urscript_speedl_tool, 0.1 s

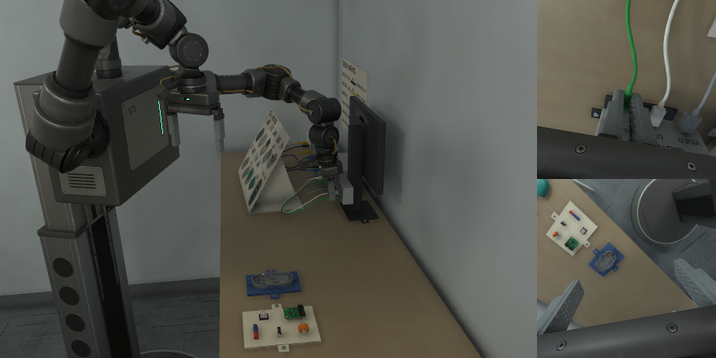R -177 343 1117, 0 100 0, -89 0 46, 110. L 176 671 1536, 12 99 1, -8 0 100, 9. Base. Camera 755, -2 37 93, 100 4 0

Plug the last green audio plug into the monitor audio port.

speedl(in_tool([0.000, 0.000, 0.000, 0.00, 0.00, 0.00]), a=5) # right
rq_move(0) # right
speedl(in_tool([-0.020, 0.004, 0.002, 0.00, 0.00, 0.00]), a=5) # left
rq_move(255) # left
set_base([0.000, 0.000, 0.00])
